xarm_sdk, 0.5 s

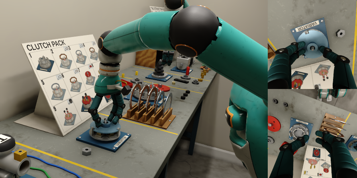R 378 -255 203, 0 0 -100, 0 100 0, 17, tips 0 -18 146, 12 16 147, -12 16 147. L 563 69 62, 0 0 -100, 65 76 0, 38, tips 0 28 145, 12 -27 147, -12 -27 146. Base. Camera 469 811 406, 2 -95 -30, -99 -6 10
right.set_servo_cartesian([377.5, -255.3, 202.9, -179.9, 0.0, 179.9])
right.set_gripper_position(116)
right.move_thumb(0.0, -17.9, 145.6)
right.move_index(11.5, 16.3, 146.6)
right.move_middle(-11.5, 16.3, 146.6)
left.set_servo_cartesian([563.3, 68.7, 62.2, 179.9, -0.1, 139.3])
left.set_gripper_position(255)
left.move_thumb(0.0, 27.9, 145.4)
left.move_index(11.5, -27.1, 146.8)
left.move_middle(-11.5, -27.0, 146.5)
base.move(0.0, 0.0, 0.0)

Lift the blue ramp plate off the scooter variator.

right.set_servo_cartesian([377.5, -255.5, 203.1, -179.9, 0.0, 179.9])
right.set_gripper_position(120)
right.move_index(11.5, 16.7, 147.0)
right.move_middle(-11.5, 16.7, 147.0)
left.set_servo_cartesian([563.0, 68.7, 59.0, 180.0, 0.0, 139.4])
left.set_gripper_position(28)
left.move_thumb(0.0, -12.6, 125.8)
left.move_index(11.5, 5.3, 134.0)
left.move_middle(-11.5, 5.4, 134.6)
